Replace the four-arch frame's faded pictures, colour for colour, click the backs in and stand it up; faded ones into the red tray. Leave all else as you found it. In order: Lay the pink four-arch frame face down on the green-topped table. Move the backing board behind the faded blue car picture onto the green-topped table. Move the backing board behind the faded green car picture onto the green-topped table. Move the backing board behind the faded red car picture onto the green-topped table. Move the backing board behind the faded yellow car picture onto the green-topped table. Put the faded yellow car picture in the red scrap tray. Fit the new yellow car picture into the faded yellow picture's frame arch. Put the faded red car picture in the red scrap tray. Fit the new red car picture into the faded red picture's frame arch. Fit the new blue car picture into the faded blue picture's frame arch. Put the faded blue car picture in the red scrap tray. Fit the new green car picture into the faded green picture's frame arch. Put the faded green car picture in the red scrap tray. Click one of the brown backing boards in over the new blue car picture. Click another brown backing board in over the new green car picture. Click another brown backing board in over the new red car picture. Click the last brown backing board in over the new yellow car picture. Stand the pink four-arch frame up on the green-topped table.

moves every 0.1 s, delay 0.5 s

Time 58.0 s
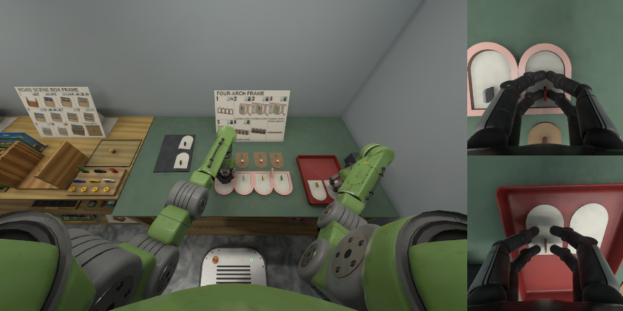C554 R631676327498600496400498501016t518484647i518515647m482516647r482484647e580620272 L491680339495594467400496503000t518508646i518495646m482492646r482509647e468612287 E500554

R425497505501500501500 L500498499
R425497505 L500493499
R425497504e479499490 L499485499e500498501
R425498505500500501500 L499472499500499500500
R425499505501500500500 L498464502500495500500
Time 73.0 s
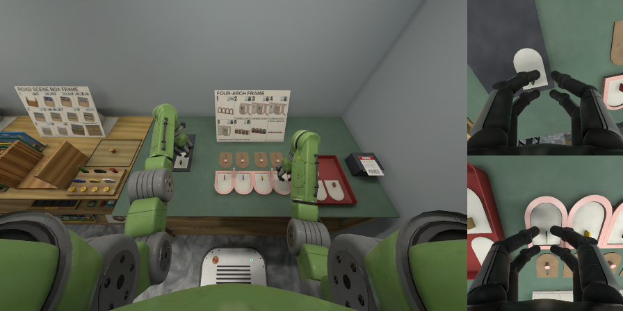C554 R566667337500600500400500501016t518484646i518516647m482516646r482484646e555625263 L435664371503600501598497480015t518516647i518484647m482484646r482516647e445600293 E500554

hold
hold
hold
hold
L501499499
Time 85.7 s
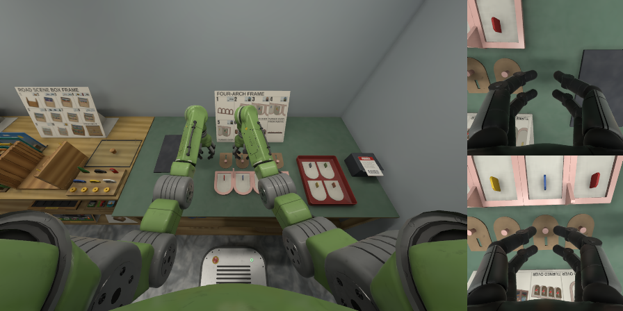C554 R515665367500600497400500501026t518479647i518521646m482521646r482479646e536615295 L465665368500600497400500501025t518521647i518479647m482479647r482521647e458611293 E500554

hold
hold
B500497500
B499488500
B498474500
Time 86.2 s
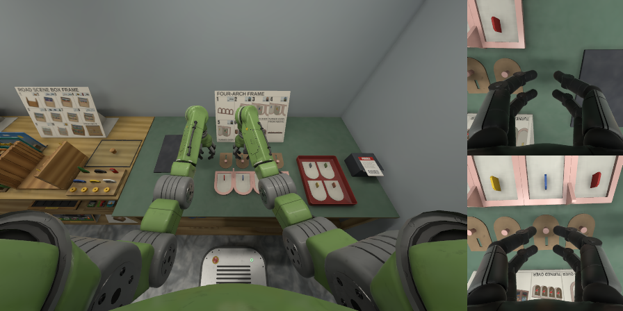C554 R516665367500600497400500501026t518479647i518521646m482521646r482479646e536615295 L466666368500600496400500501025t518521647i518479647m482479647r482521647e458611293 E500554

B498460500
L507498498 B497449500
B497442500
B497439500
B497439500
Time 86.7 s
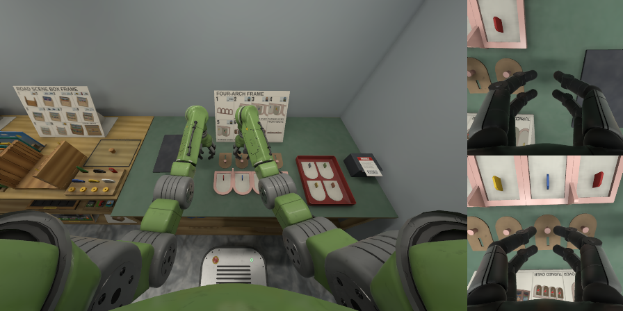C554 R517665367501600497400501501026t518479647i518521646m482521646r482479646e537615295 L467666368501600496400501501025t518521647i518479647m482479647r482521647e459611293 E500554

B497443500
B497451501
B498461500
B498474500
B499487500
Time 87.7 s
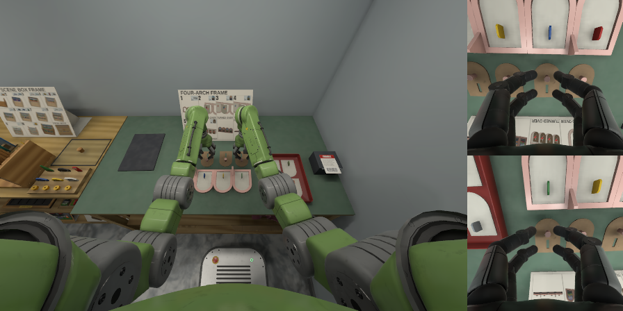C554 R515665367500600497400500501026t518479647i518521646m482521646r482479646e533615295 L465665368500600497400500501025t518521647i518479647m482479647r482521647e455611293 E500554

hold
hold
hold
hold
R499504499 L499504499
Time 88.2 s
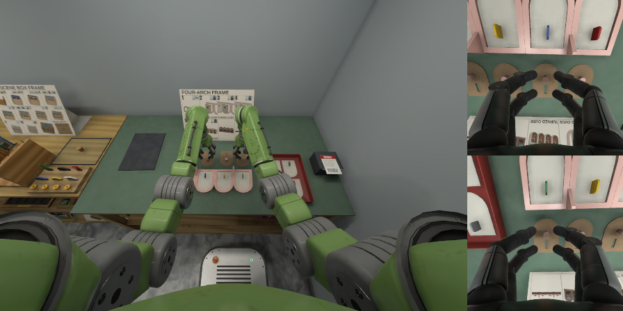C554 R516665367500600497400500501026t518479647i518521646m482521646r482479646e537615295 L466666368500600497400500501025t518521647i518479647m482479647r482521647e459611293 E500554

R500510499 L500510499500499500500
R499521499 L500520500
R499528500 L500528501500498500500
R499532500 L499532500
R499529500t500503500i500498500m500498500r500502500 L499529500501499500500t500497500i500503500m500503500r500497500
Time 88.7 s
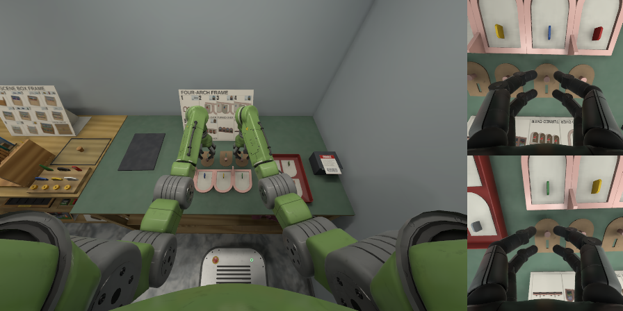C554 R516665367500600497400500501026t518479647i518521646m482521646r482479646e536615295 L466666368500600497400500501025t518521647i518479647m482479647r482521647e458611293 E500554

R499522499t500505500i500495500m500496500r500504500 L499522499t500495500i500505500m500505500r500494500
R500514498t500505500m500496500r500504500 L500514499t500495500
R501507498t500505500i500495500m500496500r500504500 Lt500495500i500505500m500505500r500494500
R501502498500501500500t500505500i500495500m500496500r500504500 L501502498t500495500i500505500m500505500r500494500
Rt500505500i500495500m500496500r500504500 L501499499t500495500i500505500m500505500r500494500
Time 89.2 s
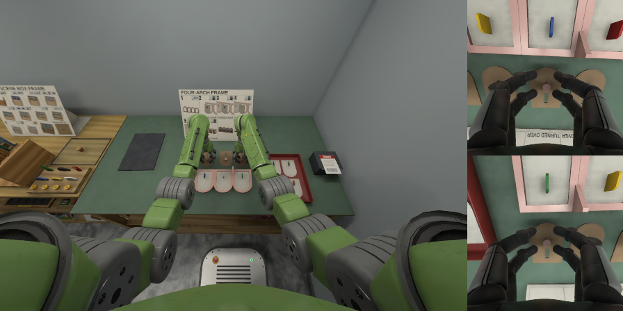C554 R515678367500600496400500501026t518479647i518521646m482521646r482479646e536619295 L465678368500600496400500499025t518521647i518479647m482479647r482521647e458615294 E500554

R500499499t500505500i500495500m500496500r500505500 Lt500495500i500505500m500501500r500499500
Rt500505500i500495500m500495500r500505500 Lt500495500i500505500r500500499
Rt500505500i500495500m500501500r500499500 Lt500495500i500505500m500500499
Rt500505500i500495500m500501500r500499500 Lt500495500i500505500
Ri500495500 Lt500499499i500501499m500503499r500497499
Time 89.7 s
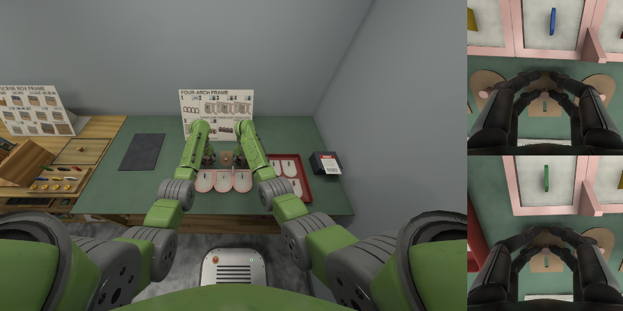C554 R515684367500600496400500502011t518487647i518514647m482516646r482484646e536620295 L465684368500600497400500499011t518513647i518486647m482485647r482514647e458618293 E500554

Rt500502498i500497498m500495498r500506498 Lt500497498i500506497m500508498r500492498
R500498499t500506497i500491496m500488496r500512496 L500498499t500493496i500511494m500514495r500486495
R500493499t500504498i500495497m500492498r500508498 L500492499t500490495i500515493m500517493r500483493
R501484499 L500484499t500497498i500505497m500507497r500493497
R501470499 L500470499t500499499i500503499m500504498r500496498
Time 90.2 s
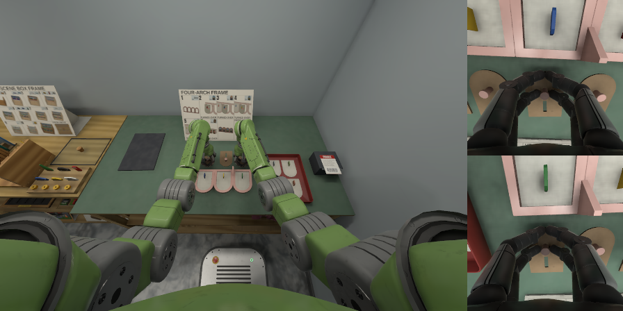C554 R515684367500600496400500502000t518494647i518508647m482515647r482485647e536620295 L465684368500600497400500499000t518506647i518492647m482485647r482514647e458618293 E500554

R500460495 L501460495i500502499
R500460478500499501500 L500460477499500501500
R500469457499499502500 L500468456499500502500m500505499
R500481439499500503500 L500481438498501504500
R500490431498500504500t500503499 L500491431498502504500
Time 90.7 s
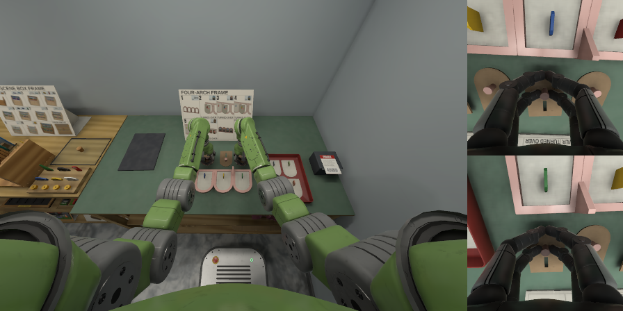C554 R515680367500600496400500502000t518495646i518507646m482513647r482488647e536620295 L465680368500600497400500499000t518506646i518494645m482487646r482512646e458617293 E500554

R501498435 L500498435498502504500
R501502447497500502500i500496498 L499502446498501503500e497508456
R500508467498500502500 L499508466i500503499
R499513484t500506497i500490496m500488496r500512496 L499513484497500501500
R500511495t500511494i500484492m500483492r500518492 L500511495
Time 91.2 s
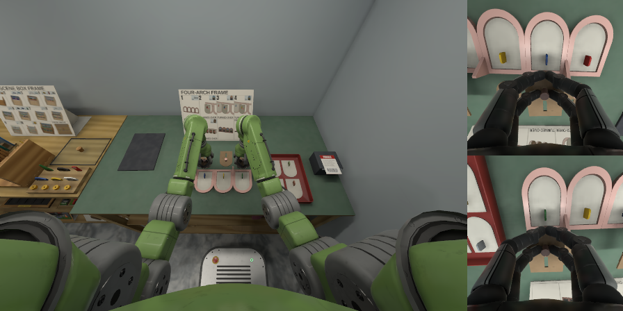C554 R515664349497600497400497501000t518495646i518507646m482513647r482488647e538622283 L465664350497600497400497499000t518506646i518493646m482487646r482512646e457615279 E500554

Ri500483492m500482492e501488497
hold
hold
Re500486499
Rt500507497i500489495m500487495r500513495e500486499
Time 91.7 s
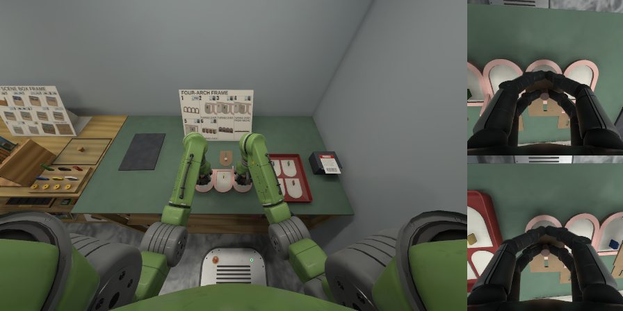C554 R514667331493600496400493501000t518495646i518507646m482512647r482488647e543628265 L464667332493600495400493501000t518506646i518493646m482487646r482512646e456620261 E500554

Rt500501499i500497498m500495498r500505498e500486499
Ri500497499e500486499
Rt500501499i500497499
Re500486498
hold
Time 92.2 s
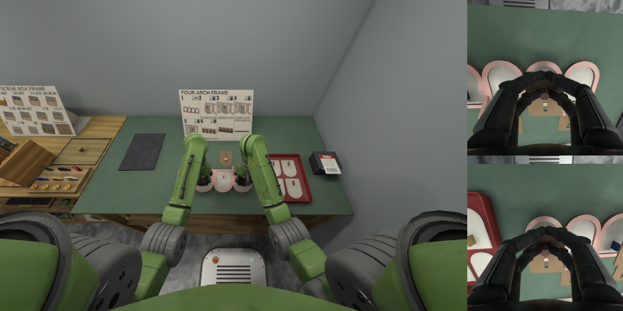C554 R515668331493600495400493501000t518496646i518507646m482512646r482489646e543629265 L465668331493600495400493501000t518506646i518493646m482487646r482512646e456620260 E500554

L500498499
Re500486499
Re500486499
Re500486499
hold
L500502499501501500500
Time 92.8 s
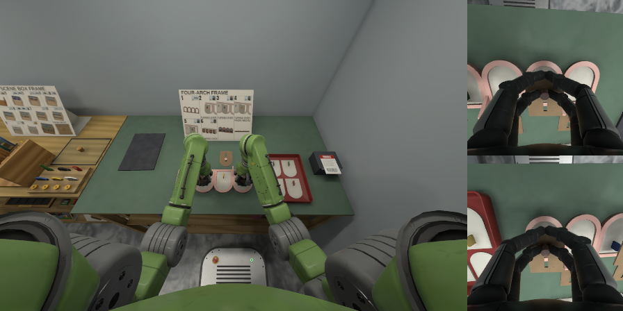C554 R515668331493600495400493501000t518494646i518507646m482512646r482488647e543629264 L465668331493600495400493501000t518506646i518493646m482487646r482512646e456620260 E500554

L499508499502502500500
L499516500502503499500
L498523500502503499500e499519495
L498524500502503500500
L499520499
L500512500
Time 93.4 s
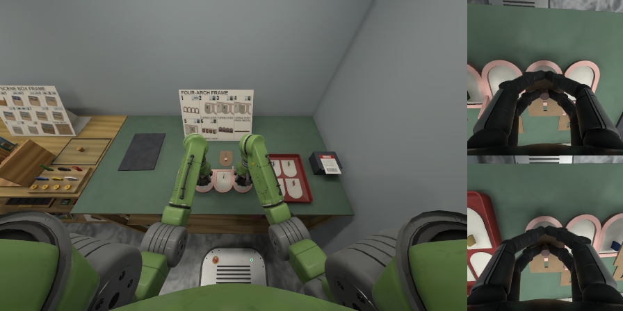C554 R515668331493600495400493501000t518494646i518507646m482512646r482488647e543629264 L464668331493600495400493501000t518506646i518493646m482487646r482512646e456620260 E500554

R500499499 L501509499
L501505499
hold
L501500500t500496499i500506498m500507498r500492498
L502500501t500492497i500511495m500513495r500486495
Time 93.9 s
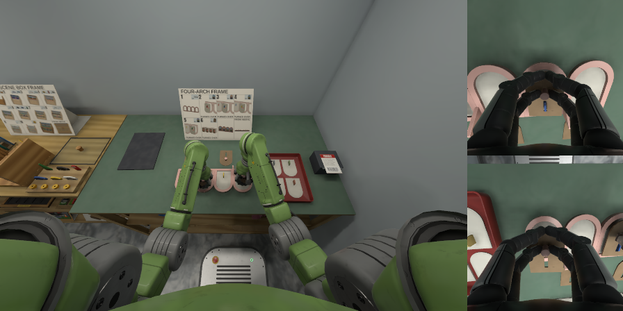C554 R515666331493600495400493501000t518494646i518507646m482512646r482488647e543628264 L464677332493600498400493506000t518506646i518493646m482487646r482512646e455626258 E500554

L502500502501500499500t500490495i500514493m500516493r500483492
L501501501501500497500i500514493
L500502499501500496500r500483492
L499502499501500496500
L500502499500500496500r500484493
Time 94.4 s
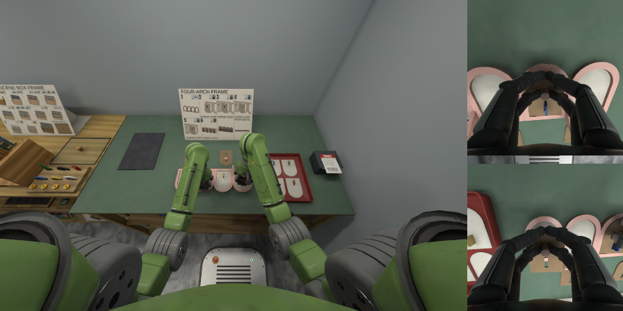C554 R515666331493600495400493501000t518494646i518507646m482512646r482488647e543628265 L464679332493600498400494506000t518506646i518494646m482488646r482513647e455627258 E500554

L500502500497500498500
L500502500494500499500
L500502500492500500500t500497499i500505498m500506498r500493498
L500502500494500500500t501500500i500501499m500503499r500496499
hold
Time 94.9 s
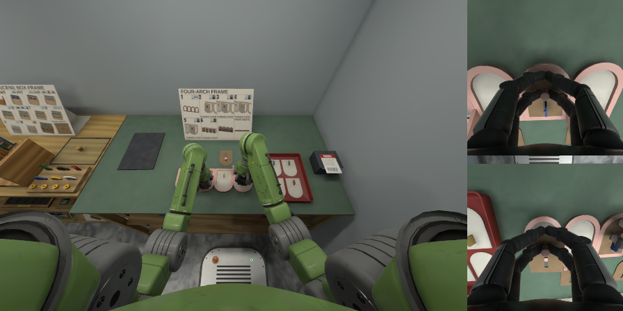C554 R515666331493600495400493501000t518494646i518507646m482512646r482488647e543628265 L464680333499600499400499505000t518505645i518494645m482488646r482512646e455627257 E500554

Rt500503499 L500502499498500500500t500499499r500496499
L500499499
L500497499
L500494499498500500500
L500493499
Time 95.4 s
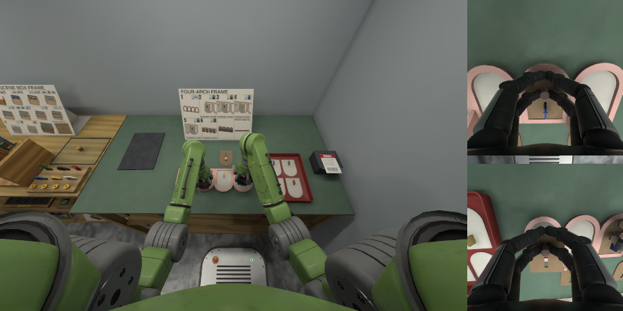C554 R515666331493600495400493501000t518494646i518507646m482512646r482488647e543628265 L464680333500600491400501505000t518506646i518493646m482488646r482511646e455625262 E500554

Li500503499
hold
hold
Lt500498499
Li500503499
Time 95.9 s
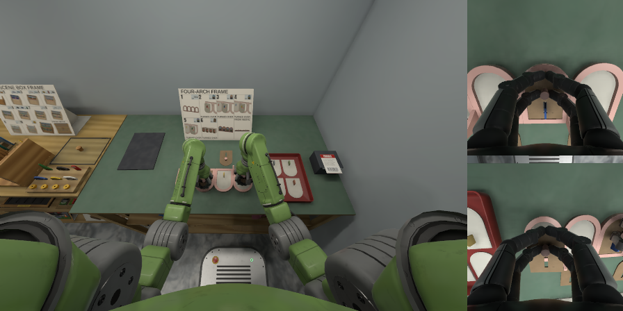C554 R515666331493600495400493501000t518494646i518507646m482512646r482488647e543628264 L464679333500599489400501505000t518506646i518493645m482487646r482512646e455624263 E500554

Rt500502499
L501499499
L501501499501500500500
L501503499502500500500t500498500
L500503499
Lt500499500i500502500m500504499r500496499
L500499499t500505500i500495500m500499499r500501499
Lt500512501i500489501m500494500r500507500
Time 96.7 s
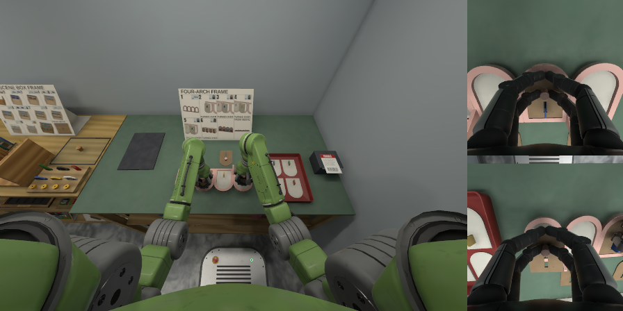C554 R515666331493600495400493501000t518494646i518507646m482512646r482488647e543628264 L464679333500599488400501505000t518506645i518493645m482487647r482512646e455624264 E500554

Lt500514501i500487501m500493500r500509500
Lt500510500m500493500r500508500
Lm500496500r500504500
hold
Li500499500
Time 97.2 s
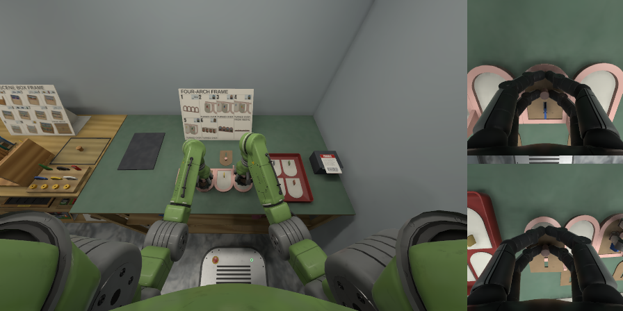C554 R515666331493600495400493501000t518494646i518507646m482512646r482488647e543628265 L464680333500599490400501505000t518507646i518492646m482486647r482512647e455625263 E500554

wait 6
Rt500503499 L500496499
L500489499
L499477501
L497464504
L488462518501499500500
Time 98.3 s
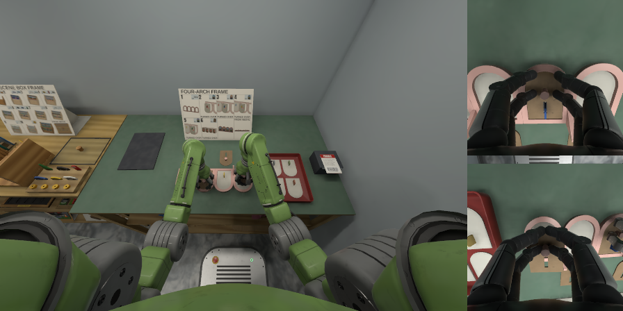C554 R515666331493600495400493501000t518494646i518507646m482512646r482488647e543628265 L464680333500599490400501505026t518521646i518479647m482479646r482521646e455625263 E500554

L476471537502499500500
L466483553503498500500
L461491560503498500500
L462496557503498501500
L467500549504498501500
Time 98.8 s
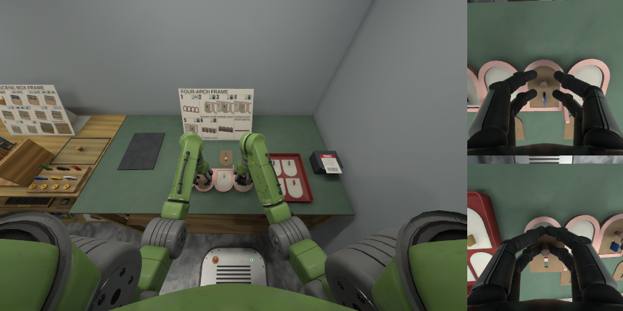C554 R515666331493600495400493501000t518494646i518507646m482512646r482488647e543628265 L463669334500600491400501505026t518521646i518479647m482479646r482521646e455620264 E500554

L476505535
Rt500502499 L487509519
L495510507m500501500
hold
L501501499502500501500
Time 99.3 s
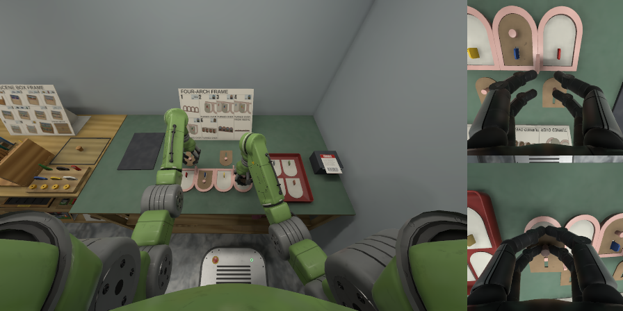C554 R515666331493600495400493501000t518494646i518507646m482512646r482488647e543628264 L446663361501600493400501502026t518521646i518479647m482478646r482521646e451613286 E500554

hold
L501500499
hold
hold
hold
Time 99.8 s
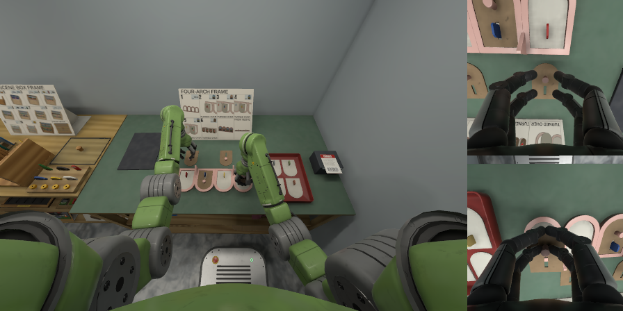C554 R515666331493600495400493501000t518494646i518507646m482512646r482488647e543628264 L441667369500600496400500501026t518521646i518479647m482479646r482521646e448612295 E500554

L500506499
L500515499
Re500499501 L499527499e499514501
R500500499 L499534499500501500500t500498500i500504499m500502500r500498500
R500505500 L499530499t500496500i500506499m500505500r500496500
R500511500500501499500 L500520499i500505500r500496500
R501519500e500506498 L501510498t500496500i500504500m500505500r500496500
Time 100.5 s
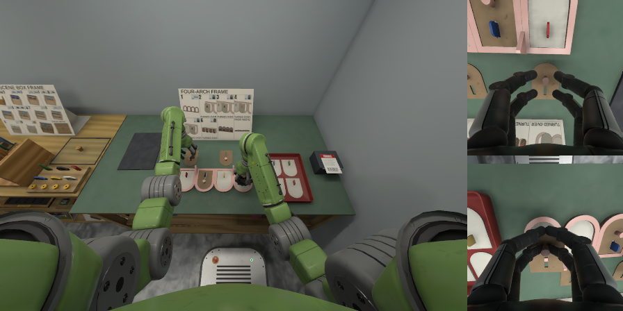C554 R515666331493600495400493501000t518494646i518507646m482512646r482488647e543628264 L441669369500600497400500501026t518521646i518479647m482479646r482521646e448613294 E500554

R500523500 L501503498t500496500i500504500m500505500r500496500
R500521499 Lt500496500i500505500m500505500r500496500
R500516499 Lt500496500m500505500r500496500
R501510499 Lt500496500i500504500m500501500r500500501
R501506499 Lt500496500i500505500r500501500
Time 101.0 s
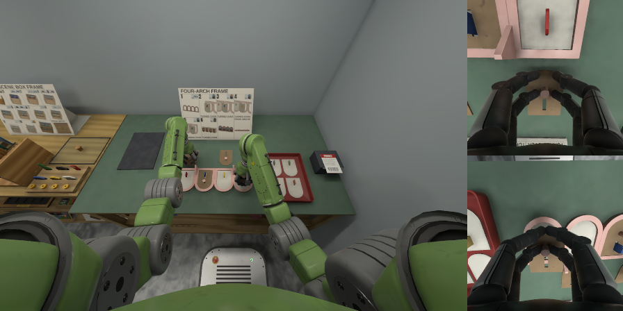C554 R515669331494600495400494502000t518494646i518507646m482512646r482488647e543628264 L441682369500600496400500502017t518517646i518484646m482483646r482518646e448617294 E500554

R501503499 Lt500496500i500505500r500500499
R501501500 Lt500496500i500505500
R502500501 Lt500496501i500504500
R503500501500500499500 L500498499t500496500
R502500501501500498500 L500492499t500498499i500505498m500506498r500495499
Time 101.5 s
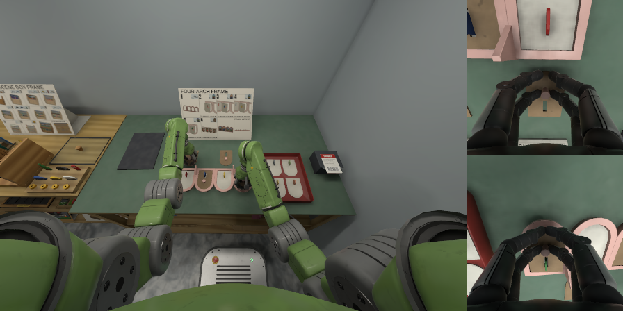C554 R515678331494600495400494502000t518494646i518507646m482512646r482488647e543632263 L441682369500600497400500502006t518511646i518490646m482487647r482515647e448618294 E500554

R500501500501500496500m500494498 L500484499t500498498i500505497
R499502499501500496500i500496498 L501470499t500497498i500508496m500508497r500493498
R500502499501500496500 L501460496t500493496i500512494m500512495r500488495
R500502499499500497500 L500459480500500498500t500490495i500516492m500516493r500484493
R500502499497500498500 L499468459499500497500
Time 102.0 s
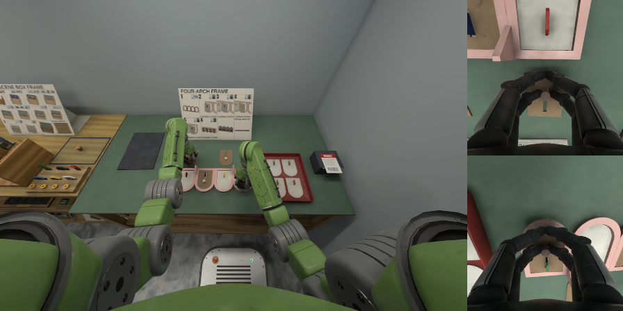C554 R515679332495600495400495502000t518494646i518507646m482513646r482488647e544632263 L441682369500600497400500502000t518507647i518493647m482487647r482516646e448618294 E500554

R500502499495500499500 L498480440498499497500
R501503499495500500500 L498490432498499497500
R501503499 L498497435497499496500
R501503499498500500500 L499501446497500496500
R501501499 L500507466
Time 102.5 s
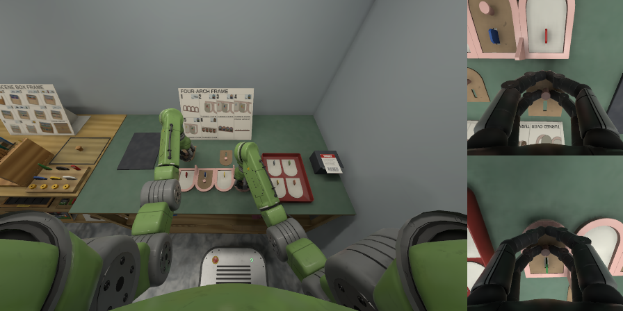C554 R515680332501600495400501502000t518494646i518507646m482512646r482488646e542632264 L440666364501600497400501502000t518507646i518496646m482490646r482514646e448614291 E500554

R501498499 L500512483498500499500
R501495499498500500500 L500510494
R501492500498500500500
hold
hold
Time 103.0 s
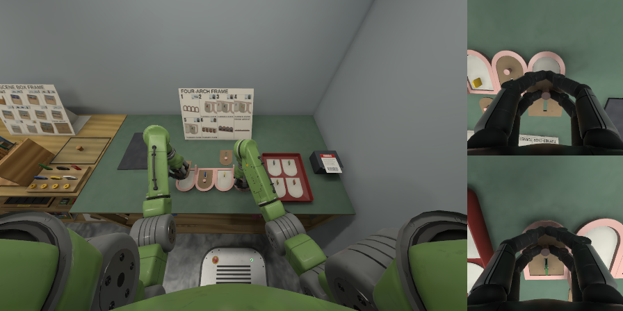C554 R515680333501600491400501502000t518494646i518507646m482512646r482488646e541630268 L440662335507600496400507501000t518507646i518496646m482490646r482514646e449617265 E500554

hold
hold
R500499499
hold
hold
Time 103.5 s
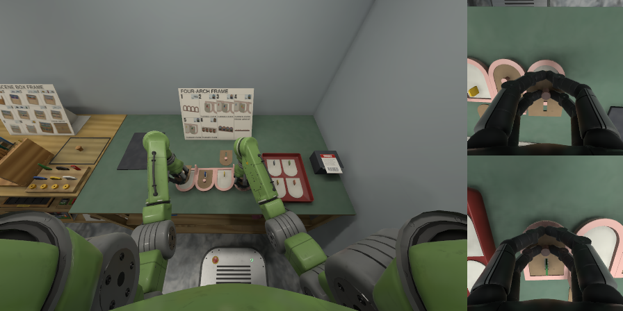C554 R515678332501599488400502502000t518494646i518507646m482513647r482488647e541628268 L440665332507600495400507501000t518507646i518496646m482490646r482514646e449619261 E500554

R500501499
R500503499501500500500i500497499
R500503499
R501502499
Rt500498500i500501500m500498499r500503499
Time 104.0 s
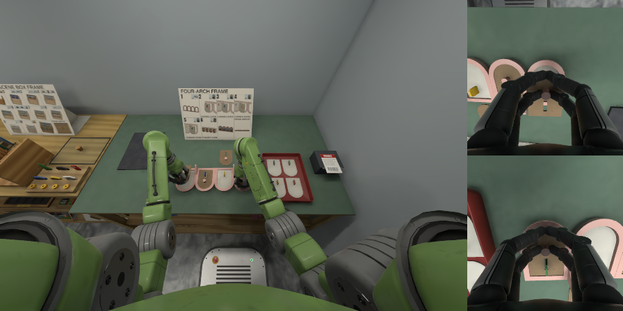C554 R515678332501599488400502502000t518494646i518507646m482513647r482487647e541628268 L440665332507600495400507501000t518507646i518496646m482490646r482514646e449619261 E500554

Rt500489500i500509500m500504499r500497499
Rt500485500i500514501m500508500r500492500
Rt500487500i500513501m500508500r500491500
hold
Rr500497500
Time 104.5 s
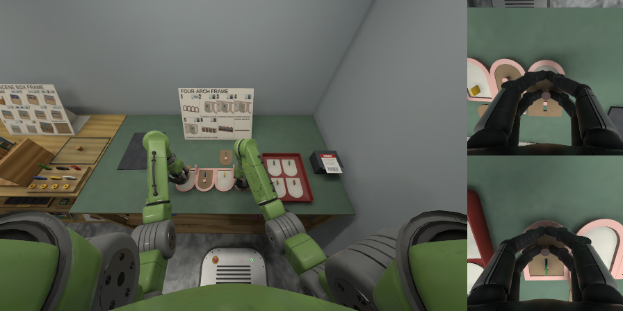C554 R515679332501599489400502502000t518494646i518507646m482513647r482487647e541629268 L440665332507600495400507501000t518507646i518496646m482490646r482514646e449619261 E500554

hold
Rt500501500i500500499
hold
hold
hold
